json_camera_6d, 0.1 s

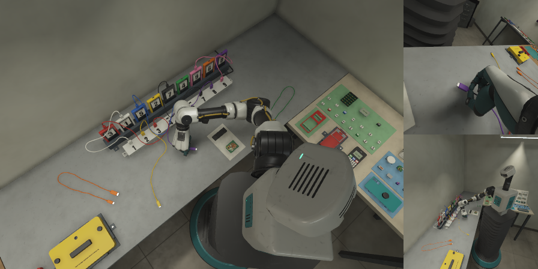R -65 71 1174, 13 40 91, -22 90 -37, 0, tips 17 38 107, 19 52 108, 6 44 62, -10 42 56, -22 42 51. Base. Camera 1143, 1 -38 -93
{"arm": {"position": [-0.065, 0.071, 1.174], "rotation": [0.967, 0.156, -0.203, -0.224, 0.902, -0.369], "gripper": 0.000, "thumb": [0.017, 0.038, 0.107], "index": [0.019, 0.052, 0.108], "middle": [0.006, 0.044, 0.062], "ring": [-0.010, 0.042, 0.056], "little": [-0.022, 0.042, 0.051]}, "base": [0.000, 0.000, 0.000]}

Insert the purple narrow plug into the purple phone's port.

{"arm": {"position": [-0.071, 0.067, 1.169], "rotation": [0.966, 0.157, -0.204, -0.224, 0.902, -0.369], "gripper": 0.000, "thumb": [0.019, 0.051, 0.099], "index": [0.022, 0.039, 0.100], "middle": [0.006, 0.046, 0.062], "ring": [-0.010, 0.043, 0.055], "little": [-0.021, 0.041, 0.051]}, "base": [0.000, 0.000, 0.000]}
